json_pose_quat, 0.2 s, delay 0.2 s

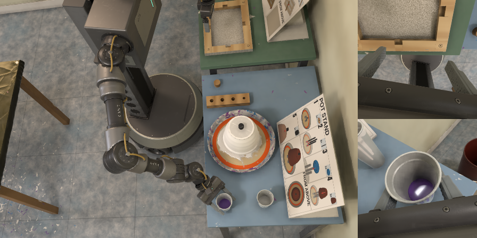R 561 -653 47, 72 -39 -58, -48 -88 0, 64. L 361 139 214, 0 0 -100, 0 -100 0, 110. Camera 660 -912 1549, -23 37 -90, 97 21 -16
{"right": {"position": [0.561, -0.653, 0.047], "rotation": [0.113, 0.860, -0.221, 0.445], "gripper": 0.064}, "left": {"position": [0.361, 0.139, 0.214], "rotation": [0.000, -1.000, 0.000, 0.000], "gripper": 0.110}}

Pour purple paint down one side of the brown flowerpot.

{"right": {"gripper": 0.054}}
